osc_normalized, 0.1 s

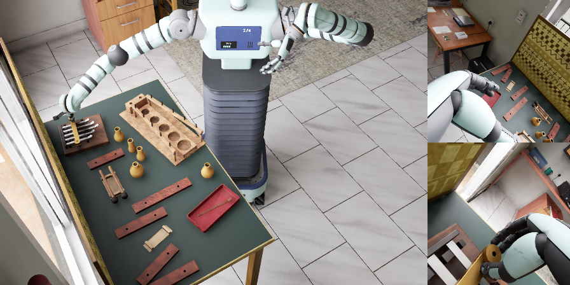R 228 -762 68, 0 0 -100, -87 -49 0, 26, tips 13 21 105, 18 60 106, 3 59 106. L 424 61 585, -16 -86 -49, -91 -7 40, 81, tips 13 10 103, 18 -89 104, 3 -89 105. Base. Camera 1551 -84 1535, -62 -1 -78, -1 100 -1

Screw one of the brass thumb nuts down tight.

[0.000, 0.002, 0.001, 0.000, 0.000, 0.000, 0.02, 0.000, 0.000, 0.006, -0.006, -0.007, 0.006, 0.000, 0.000, 0.000, 0.000, 0.000, 0.000, 0.000, 0.000, 0.000, -1.00, 0.000, 0.000, 0.000, 0.000, 0.000, 0.000, 0.000, 0.000, 0.000, 0.000, 0.000, 0.000]
